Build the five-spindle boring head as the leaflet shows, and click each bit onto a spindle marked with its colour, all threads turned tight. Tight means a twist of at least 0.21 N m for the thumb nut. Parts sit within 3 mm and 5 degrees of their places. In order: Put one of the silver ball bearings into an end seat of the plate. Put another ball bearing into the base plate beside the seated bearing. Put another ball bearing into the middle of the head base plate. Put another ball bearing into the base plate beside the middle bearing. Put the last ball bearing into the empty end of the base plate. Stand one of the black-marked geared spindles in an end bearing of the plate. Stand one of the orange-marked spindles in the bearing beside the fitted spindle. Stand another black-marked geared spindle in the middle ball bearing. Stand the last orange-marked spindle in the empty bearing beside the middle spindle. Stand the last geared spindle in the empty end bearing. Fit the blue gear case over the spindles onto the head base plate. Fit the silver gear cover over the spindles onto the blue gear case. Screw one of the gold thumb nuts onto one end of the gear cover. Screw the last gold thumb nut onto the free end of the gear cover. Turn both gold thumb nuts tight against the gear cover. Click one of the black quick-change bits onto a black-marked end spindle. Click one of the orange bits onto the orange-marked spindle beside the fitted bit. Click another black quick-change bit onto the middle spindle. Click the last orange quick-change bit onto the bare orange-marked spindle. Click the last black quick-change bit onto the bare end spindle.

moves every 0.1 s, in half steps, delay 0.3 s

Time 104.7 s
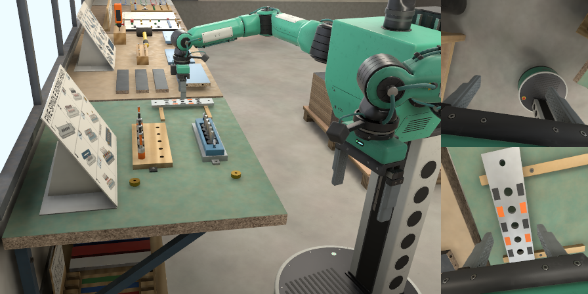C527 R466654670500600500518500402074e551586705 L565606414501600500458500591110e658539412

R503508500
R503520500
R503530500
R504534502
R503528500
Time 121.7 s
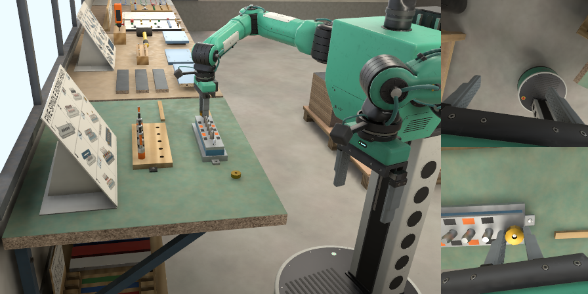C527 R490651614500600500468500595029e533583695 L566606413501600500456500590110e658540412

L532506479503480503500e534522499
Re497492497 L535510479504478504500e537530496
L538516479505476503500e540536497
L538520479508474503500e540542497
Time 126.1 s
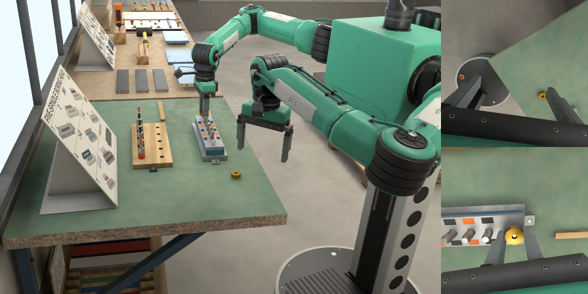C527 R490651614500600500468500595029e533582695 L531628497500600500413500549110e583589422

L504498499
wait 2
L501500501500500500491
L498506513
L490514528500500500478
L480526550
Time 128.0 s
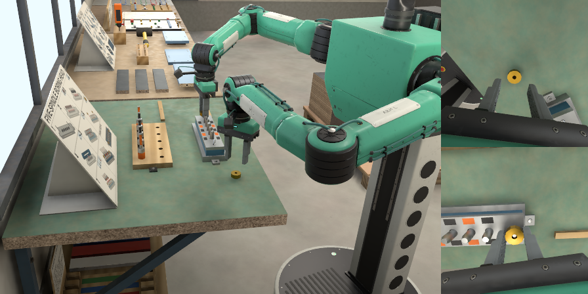C527 R490651614500600500468500595029e533582695 L517653532500600500413500549044e560602450

hold
L503508497500498500500
L504520499500496500500
L506532500500496500500
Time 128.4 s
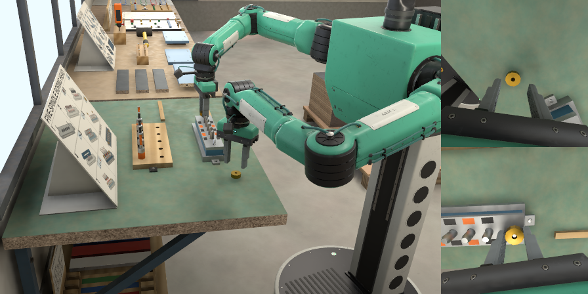C527 R490651614500600500468500595029e533582695 L517656532500600500413500549044e561603451

L506538500500496500500
L504532499
L501520499
L501510499
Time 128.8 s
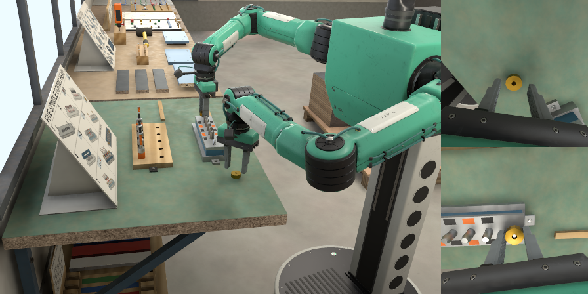C527 R490651614500600500468500595029e533582695 L517662533500600500412500547044e561606451

L503502500
hold
L501498501500500500460
L500498500500500500460
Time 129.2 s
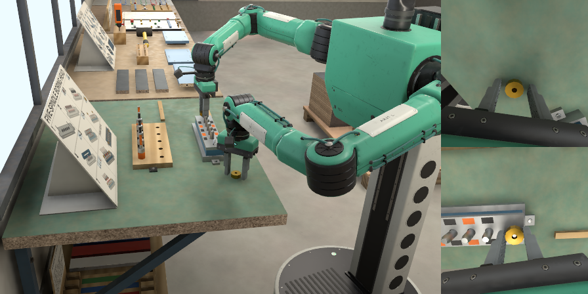C527 R490651614500600500468500595029e533582695 L517666532500600500411500546044e562609451

L501498499500500500460
L501498499500500500490
L503496500500500500490
L501480501499500501490
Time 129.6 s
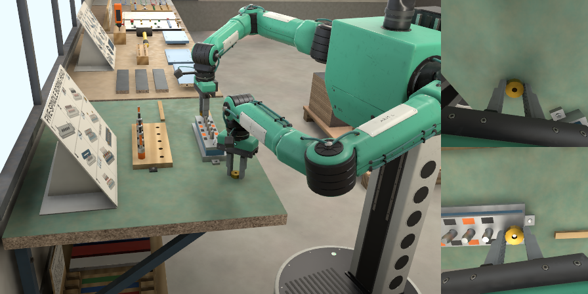C527 R490651614500600500468500595029e533582695 L517666532500600500411500546027e562609451

L498462507499498501500
L487442525500492500500e479468521
L475430544501486499500e468462542
L465430560500484500500e461464562
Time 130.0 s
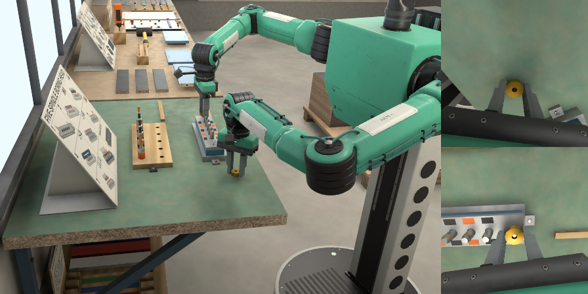C527 R490651614500600500468500595029e533582695 L517663533500600500411500546027e562608451

L459438569500480500500e462468572
L456444574500478500500
L456448574501478501500
L464464565500482503500
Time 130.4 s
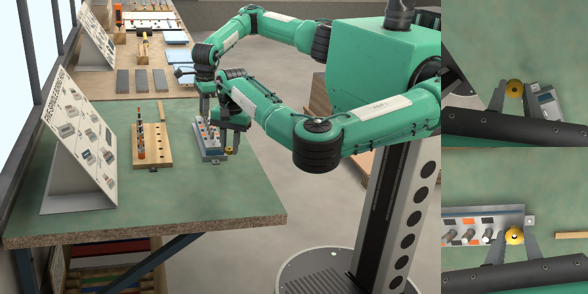C527 R490651614500600500468500595029e533582695 L509648545501600500406501534027e553599464

L470482551500486503500
L483506529501492501500
L495522510
L501518499500498500500
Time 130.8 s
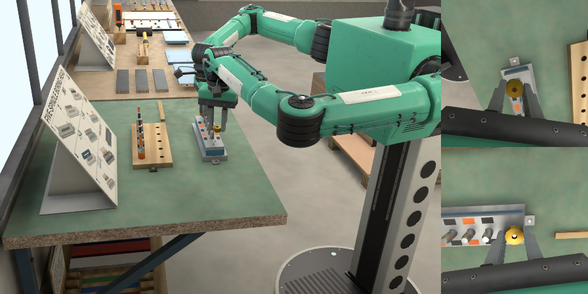C527 R490651614500600500468500595029e533582695 L501640558500600500402500522027e548595477

hold
hold
hold
L504510499
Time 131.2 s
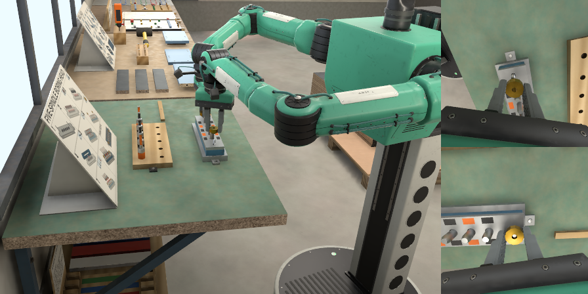C527 R490651614500600500468500595029e533582695 L500643561500600500402500519027e548596482

L504522499
L504524499
L506520500e501506499
L506518500
L503516500
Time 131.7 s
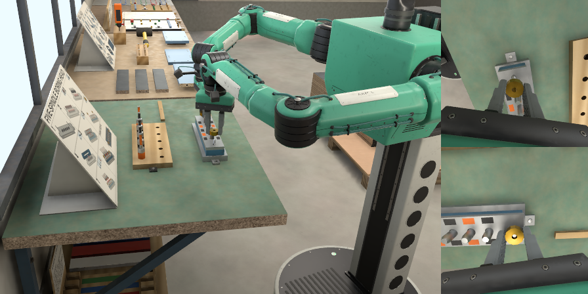C527 R490651614500600500468500595029e533582695 L500647561500600500402500519027e548598482

L501516499
L501514499
hold
hold
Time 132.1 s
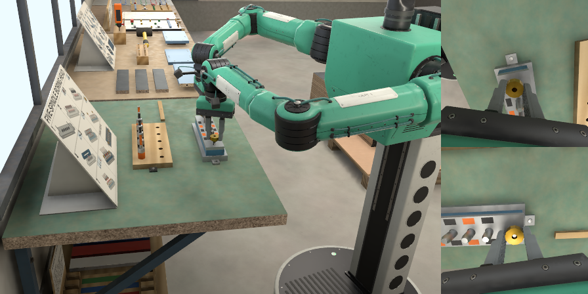C527 R490651614500600500468500595029e533582695 L500650561500600500402500519027e548599481

R501502501500546500500 L501502499500546500504
R501502501500590500500 L501502499500592500500
R501502501501604501500 L501502499500608500500e499486499
R501502501501606501500 L501502499500608500500
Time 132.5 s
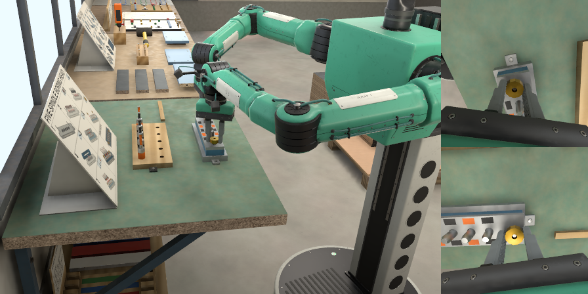C527 R490651614500600500468500595029e533582695 L500652561500600500402500519027e548600481

R501502501500606500500 L501502499500608500500
R501502501500606500500 L501502499500610500500e497488503
R501502501501606501500 L501502499500610500500
R501502501503606500500e499498496 L501500499500610500500
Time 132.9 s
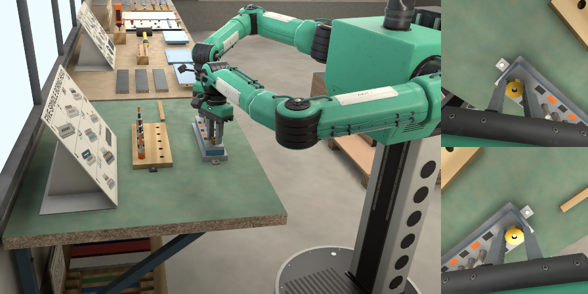C527 R490651614500600500540500592029e533583695 L500652561500600500441500581027e548598481

R501502501501608499500 L501500499500610500500
R501502501500608500500 L501500499500608500500
R501500501501606501500 L501500499499608501500e499490501
R501500501501606501500e497496497 L501500499499608501500
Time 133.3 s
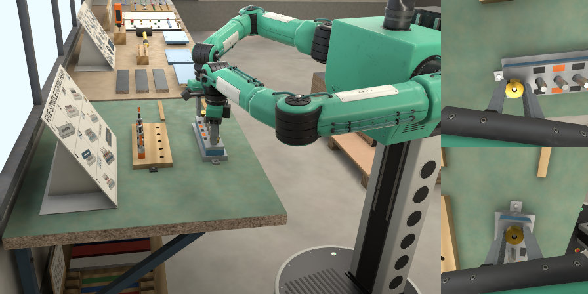C527 R490651614500600500593500536029e533583695 L500652561500600500519500598027e548595481

R501500501500606500500 L501500499497608500500
R501500501500606500500 L501500499499608501500
R503500503503606500500 L501500499500608500500
R501500501503606500500 L501500499500608500500
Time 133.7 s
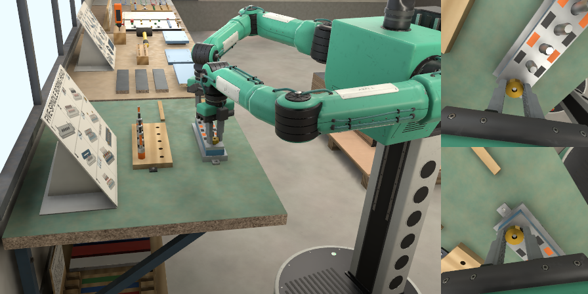C527 R489651614500600500586500448029e533582695 L500652561500600500590500543027e548593481

R503500500501606501500 L501500499499608501500e499490501
R503500500501606501500e497496497 L501500499499608501500e497488503
R503500500501606499500 L501500499500608500500
R503500500501606499500 L501500499500608500500
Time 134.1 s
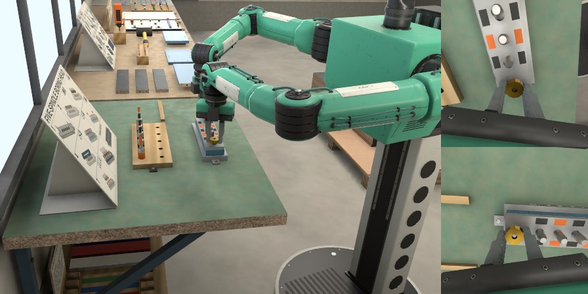C527 R489651614500600500523500403029e533584695 L500652561500600500593500463027e547592481

R503500500500606500500 L501500499500608500500
R503500500501606501500 L501500499500608500500e498492504
R503500500503606500500 L501500499499608501500
R503500500500606500500 L501500499499608501500
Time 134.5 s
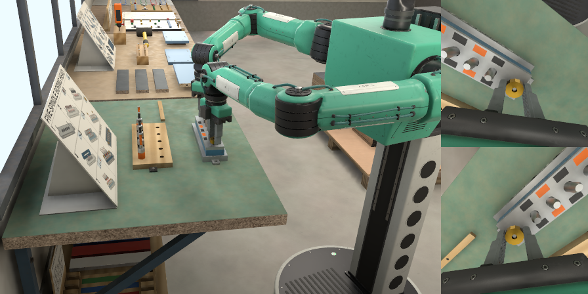C527 R489651614500600500454500411029e533583695 L500652561500600500545500411027e547591481

R503500500500604500500e499498496 L501500499500608500500
R503500500501598499500 L501500499500600500500
R503500500500560500500 L501500499500562500500
R503500500500520500510 L501500499500520500510
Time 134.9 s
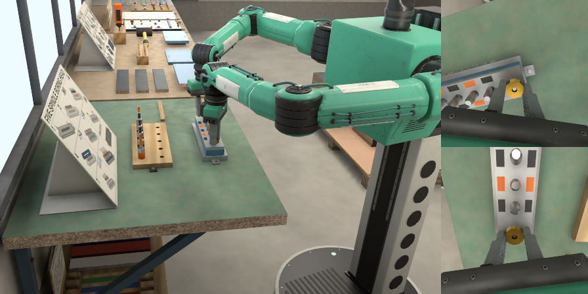C527 R489651614500600500404500472029e533583695 L500652561500600500465500406027e547590481

R503500500501504499507 L501500499500502500509
hold
hold
R503496500499492501500 L504496499499492501500
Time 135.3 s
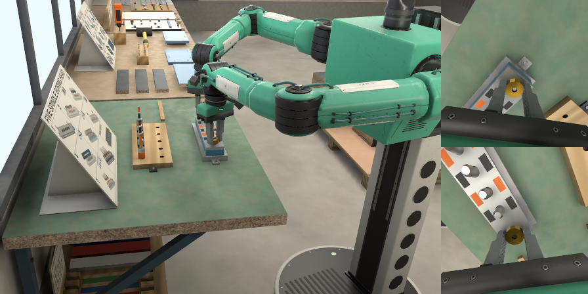C527 R490651614500600500402500518038e533583695 L500652561500600500426500433027e547590481

R503496500499454501500 L504496499499454501500
R501498499500414500500 L503498500500414500500e500498503
R501498499500396500500e495496497 L503498500501396501500e497496505
R501496499500392500500 L501498499501392501500
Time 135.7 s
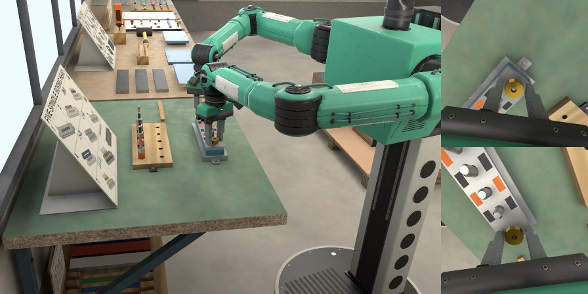C527 R489652614500600500401500517036e533583695 L500653561500600500427500431036e547590481

R504496499500392500500 L503498500500392500500
R504500499500392500500 L504498499500394500500
R503500500500392500500 L503498500501394501500e498502504
R501498499500392500500e499498496 L501498499501392501500
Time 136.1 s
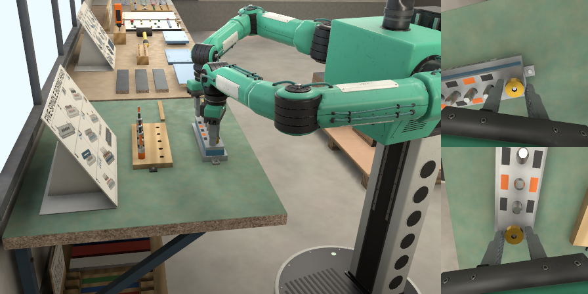C527 R489651614500600500416500446036e533583695 L500652561500600500492500400036e547590480

R501496499500392500500 L501498499500392500500
R501496499500394500500 L504498499500392500500
R503498500500394500500 L504498499500392500500
R503498500497392500500 L501498499500392500500
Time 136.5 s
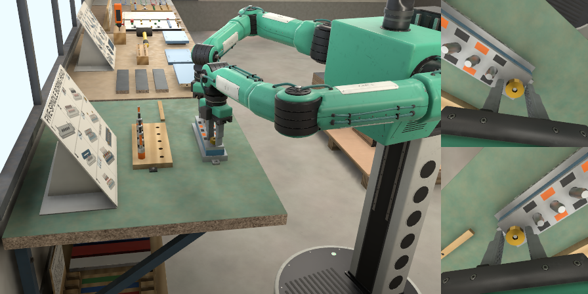C527 R490652614500600500482500402036e533583695 L500653561500600500567500426036e547591480

R504498499499392499500e499494499 L501500499500394500500e500504503
R501498499500392500500 L503498500501394501500
R501496499500392500500 L503496500501392501500
R504498499500394500500 L504498499500392500500
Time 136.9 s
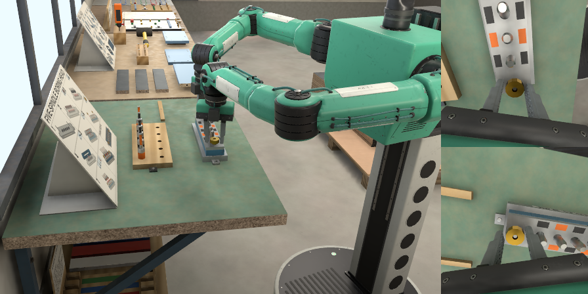C527 R489652614500600500560500420036e533583695 L500653561500600500600500499036e548593481

R503498500500394500500 L503498497500392500500e498506507
R501498499500392500500 L503500500500392500500
R501498499500392500500 L501498499500392500500
R503498500499392499500 L504498499501394501500e500508503
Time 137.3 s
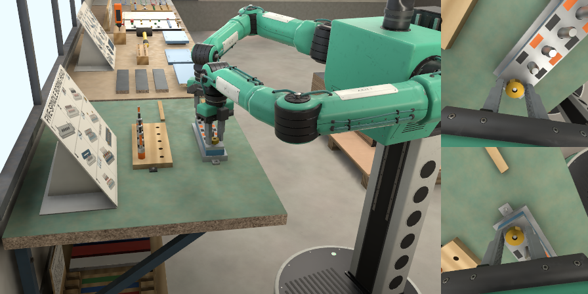C527 R490652614500600500600500499036e533583695 L500652561500600500561500579036e548595481

R503498500499392499500e500496497 L503498497501394501500
R503496497500394500500 L501498499500392500500
R503498497500394500500 L503498500500392500500
R503500500500392500500 L503500500501392501500
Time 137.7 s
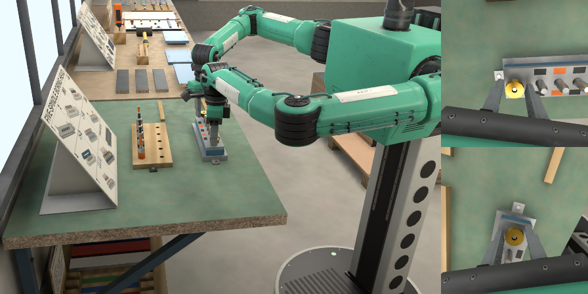C527 R489652614500600500575500566036e533583695 L500653561500600500494500600036e548596481

R503498500500392500500 L501498499501392501500e500510503
R501496499500392500500e497494497 L504496499500394500500e500500503
R501496499500392500500 L504498499500394500500
R503498500500400500500 L503498500500400500500
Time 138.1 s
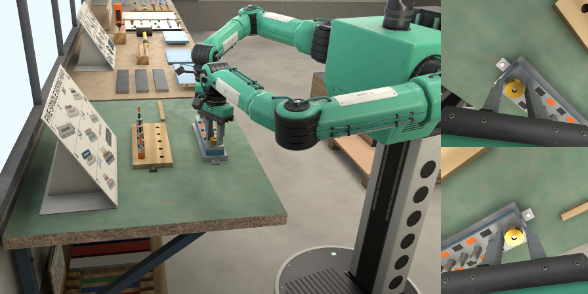C527 R489652614500600500503500600036e533583695 L500653561500600500422500563036e548599481

R504500499500438500500 L501500499500438500500
L501498499501478501500
hold
R503496500500500500500
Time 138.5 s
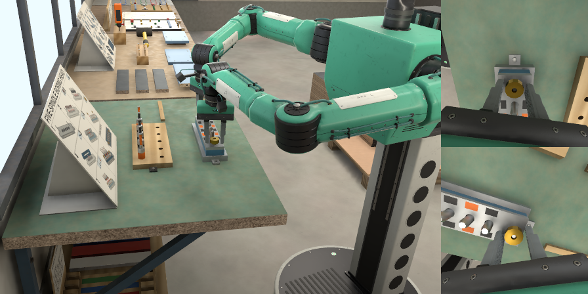C527 R490652614500600500427500568036e533582695 L500653561501600500401501483036e549601482

R503498500500500500485 L503498500500502500485
hold
R501498499
hold
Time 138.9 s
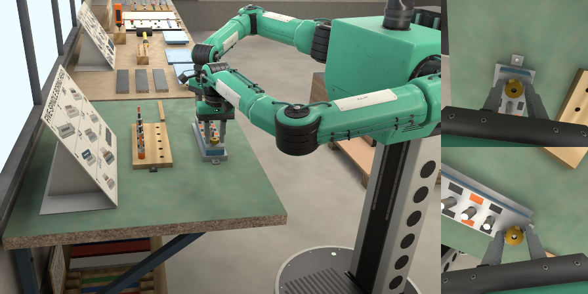C527 R490652614500600500424500565036e533582695 L500653561500600500402500479036e549602481

R500498500500508500500 L501498499499508501500
R500498500500546500492 L501498499499546501492
R500498500501586501500 L501498499500586500500
R501498501501604501500 L501498499500602500500e497486500
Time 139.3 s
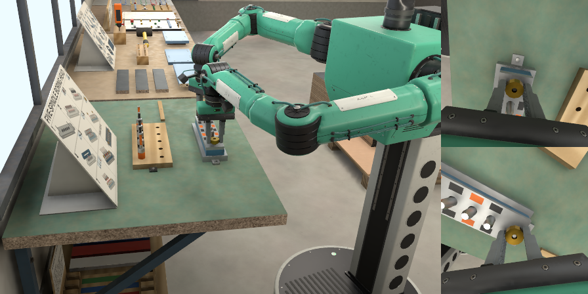C527 R490652614500600500424500565028e533582695 L500653561500600500402500480029e549602481

R501498501501608501504e499496499 L501498499500606500500
R501498501501610501500 L501498499500608500500
R501498501501610501500 L501498499500608500500
R501498501501608501500 L501498499499608501500
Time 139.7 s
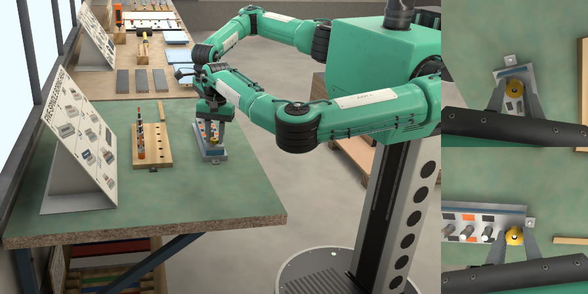C527 R490652614500600500478500598027e533583695 L500653561500600500409500542029e548599481

R501498501503602500500 L501498499499600501500
R501498501503564500500 L501498499500562500500
R501498501501522501500 L503498497500522500500
hold
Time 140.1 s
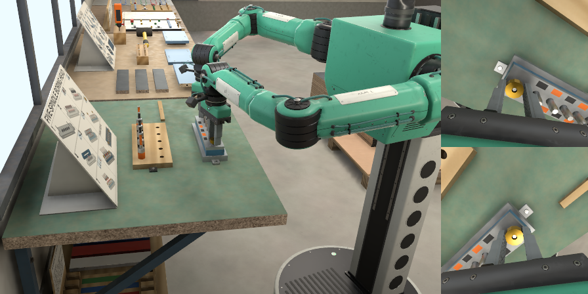C527 R490652614500600500556500583027e533583695 L500653561500600500469500595029e548597481

hold
R501498501500546500500 L501498499500544500500e496486504
R501498501500592500500e497494497 L501498499500590500500e496486504
R501496501501608501500 L503498497499606501500
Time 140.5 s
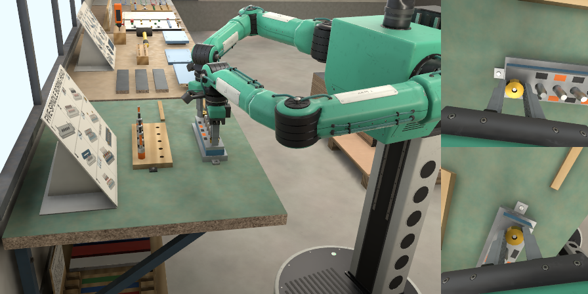C527 R490652614500600500570500571027e533583695 L500653561500600500487500599029e548597481

R501496501503608500500 L504498499499608501500
R501496501503608500500 L503498497499608499500
R501496501501610501500 L503498497499608499500e498490504
R501496501501610501500 L503496497499608501500
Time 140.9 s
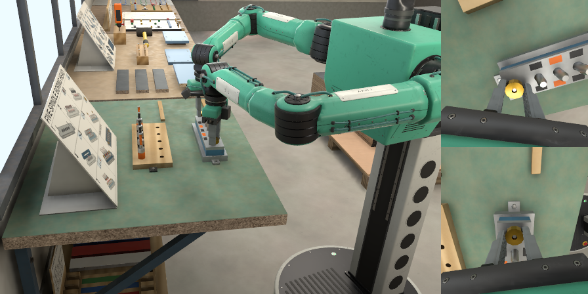C527 R490652614500600499597500524027e533582695 L500653561500600500540500592027e548595481

R501496501501608501500 L503496497499606501500
R501496501501608501500 L503496497499606501500e497488505
R501496501501610501500e499496496 L503496497499608501500
R501496501503610500500 L502496496499608501500
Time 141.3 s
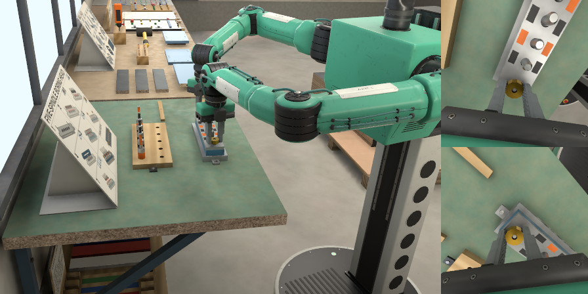C527 R490652614500600500584499445027e533583695 L500653561500600500595500533027e548594481

R501496501503608500500 L500496497499608501500
R501496501501608501500 L500496497500608500500
R501496501501610501500 L500496497500608500500
R501496501503610500500 L500496497499608501500e498492504
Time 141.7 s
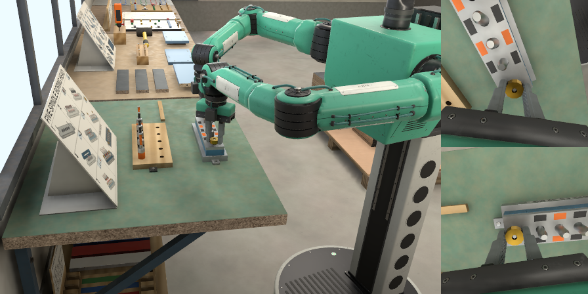C527 R490652614500600500517499401027e533583695 L501653561500600500588500453027e547591481

R501496501503608500500e497494497 L500496497499608501500e497492505
R501496501501608501500 L500496497499606501500
R501496501501608501500 L500496497499606501500e498492504
R501496501503610500500 L500496500500608500500
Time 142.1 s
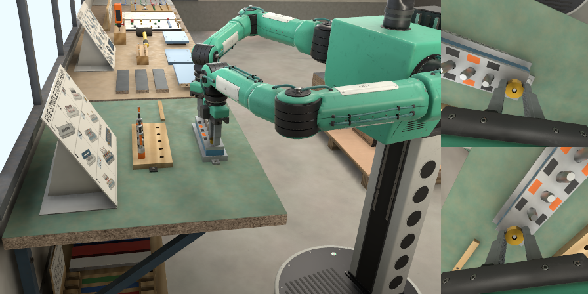C527 R490652614500600500439500421027e533583695 L501653561501600500526500403027e547591481

R501496501503602500500 L500496500500600500500
R503496500500562500500 L500496500501562501500
R503496500500522500510 L500496500501522501510
R503496500500504500509 L500496500501504501509
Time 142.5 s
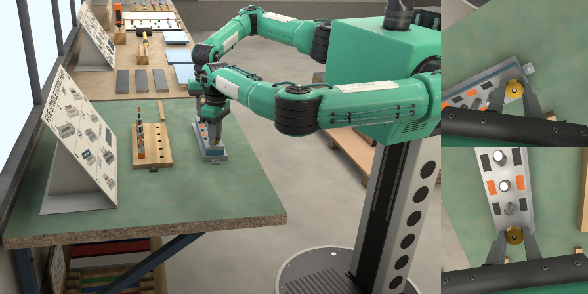C527 R490652614500600500400500500027e533583695 L501653561501600500439500421027e547590481

hold
hold
R501496499501492501500 L504498499500492500500
R501498499500454500500 L504498499500454500500e498492504
